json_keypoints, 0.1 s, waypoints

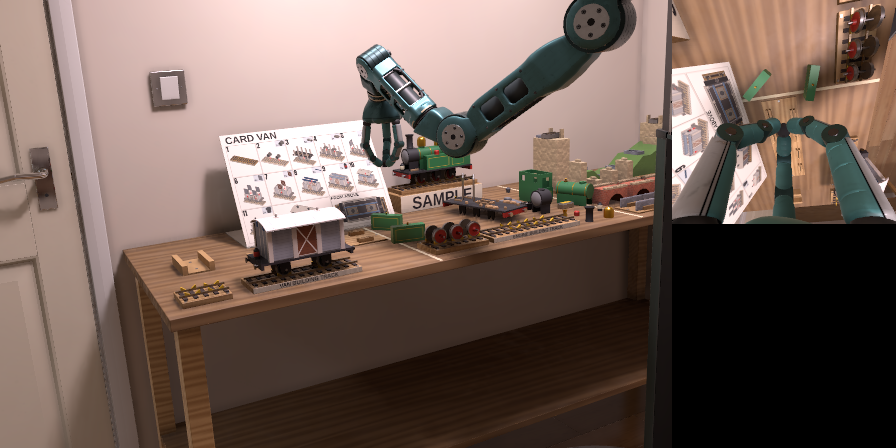R 490 -315 189, 0 0 -100, 14 99 0, 11, tips 0 -14 152, 11 6 152, -13 7 151. Base. Camera 435 1319 436, 11 -97 -24, -99 -10 -7
{"arm": {"points": [490.2, -315.6, 309.3, 487.9, -330.3, 189.3, 492.3, -299.8, 189.4], "thumb": [0.0, -13.7, 151.6], "index": [11.1, 6.4, 151.6], "middle": [-12.5, 7.2, 151.4]}, "base": [0.0, 0.0, 0.000]}

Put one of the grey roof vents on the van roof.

{"arm": {"points": [563.4, -212.7, 309.3, 564.5, -222.1, 189.2, 562.0, -202.3, 189.3], "thumb": [0.0, -6.3, 147.8], "index": [1.3, 0.8, 146.0], "middle": [-4.1, 2.4, 147.0]}}
